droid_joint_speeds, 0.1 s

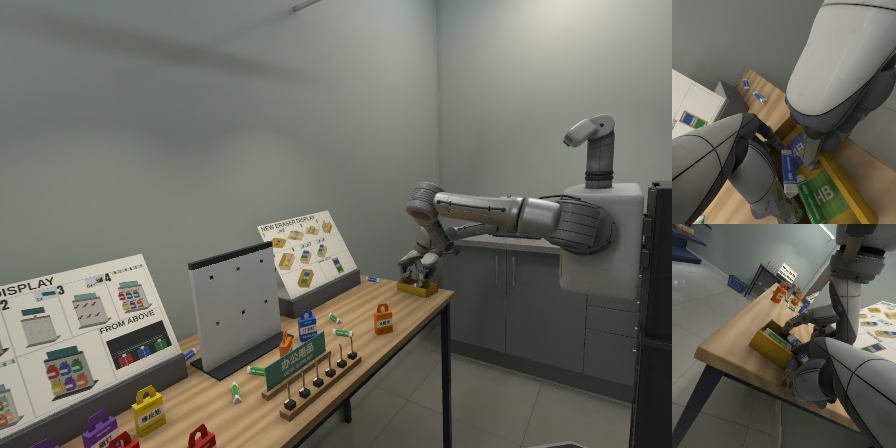R joints 54 53 -60 98 101 -44 -40, 644 -131 -4, 4 20 -98, 19 96 21, 0, tips 27 85 102, 30 118 131, 5 43 70, -10 41 64. L joints 99 21 -109 91 70 -66 86, 663 -34 31, -16 31 -94, -97 12 21, 52, tips 11 -3 134, 17 -96 135, 7 -48 74, -11 -44 67. Torso joints 705. Base. Camera 5 1235 553, 62 -76 -17, -78 -62 -7

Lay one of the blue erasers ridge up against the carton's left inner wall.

[0.01, 0.00, 0.00, 0.01, -0.01, 0.00, 0.02, 1.00, 0.000, 0.000, 0.000, 0.008, 0.010, 0.001, 0.000, 0.000, 0.000, 0.000, 0.000, 0.000, 0.07, 0.13, -0.21, 0.49, -0.84, -0.05, 0.86, 0.49, -0.002, -0.016, 0.000, 0.000, 0.000, 0.000, 0.000, 0.000, 0.000, 0.000, 0.000, 0.000, -0.004, 0.000, 0.000, 0.00]
